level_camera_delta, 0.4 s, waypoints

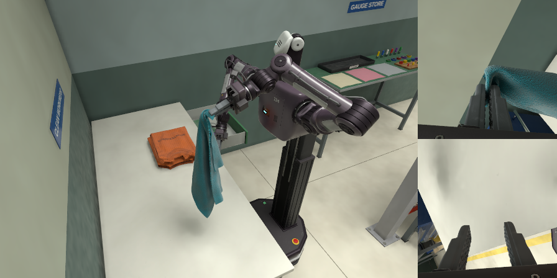R 26 973 1183, -16 67 -72, 15 74 66, 40. L 1 451 749, -85 34 -40, 15 88 44, 5. Base. Camera 1921, -2 60 80, 100 3 0

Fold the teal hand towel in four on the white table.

R499501501500500500500 L498500502500500500499
